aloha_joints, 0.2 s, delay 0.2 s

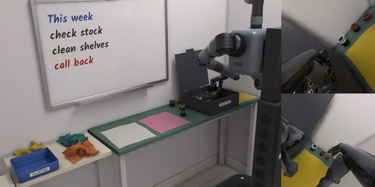R joints -2 -9 22 135 7 -95 -23, 423 -362 196, 0 0 -100, 100 0 0, 96, tips 17 -13 122, 29 106 123, 6 107 125, -18 107 121. L joints 72 -5 -103 74 36 -90 107, 468 -166 78, 5 29 -96, -100 -5 -7, 14, tips 17 -25 123, 25 -65 125, 6 -45 64, -14 -42 57. Torso joints 718. Base. Camera -890 1463 740, 78 -54 -30, -58 -81 -5
[1.252, -0.089, -1.794, 1.287, 0.633, -1.575, 1.864, 0.14, 0.017, -0.025, 0.123, 0.025, -0.065, 0.125, 0.006, -0.045, 0.064, -0.014, -0.042, 0.057, -0.033, -0.164, 0.381, 2.349, 0.121, -1.665, -0.394, 1.00, 0.017, -0.013, 0.122, 0.029, 0.106, 0.123, 0.006, 0.107, 0.125, -0.018, 0.107, 0.121, 0.718, 0.000, 0.000, 0.000]

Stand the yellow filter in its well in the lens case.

[1.245, -0.094, -1.801, 1.277, 0.629, -1.568, 1.867, 0.00, 0.020, -0.036, 0.121, 0.024, -0.053, 0.122, 0.006, -0.045, 0.064, -0.013, -0.042, 0.058, -0.033, -0.164, 0.381, 2.349, 0.121, -1.665, -0.394, 1.00, 0.017, -0.013, 0.122, 0.029, 0.106, 0.124, 0.006, 0.107, 0.125, -0.018, 0.107, 0.121, 0.718, 0.000, 0.000, 0.000]
